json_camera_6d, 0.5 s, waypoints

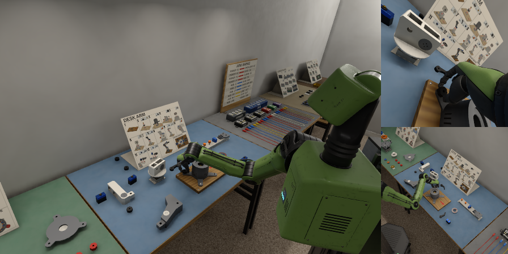R -31 233 1243, 12 82 55, -51 -43 74, 2, tips 3 36 124, 28 60 126, 6 45 70, -10 42 62. Base. Camera 826, 6 -88 -46
{"arm": {"position": [-0.031, 0.233, 1.243], "rotation": [-0.850, 0.372, -0.374, -0.515, -0.428, 0.743], "gripper": 0.002, "thumb": [0.003, 0.036, 0.124], "index": [0.028, 0.060, 0.126], "middle": [0.006, 0.045, 0.070], "ring": [-0.010, 0.042, 0.062]}, "base": [0.000, 0.000, 0.000]}

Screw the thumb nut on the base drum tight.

{"arm": {"position": [-0.031, 0.233, 1.243], "rotation": [-0.849, 0.371, -0.376, -0.516, -0.426, 0.743], "gripper": 0.000, "thumb": [0.017, 0.043, 0.121], "index": [0.019, 0.052, 0.122], "middle": [0.007, 0.045, 0.069], "ring": [-0.010, 0.042, 0.061]}, "base": [0.000, 0.000, -0.001]}
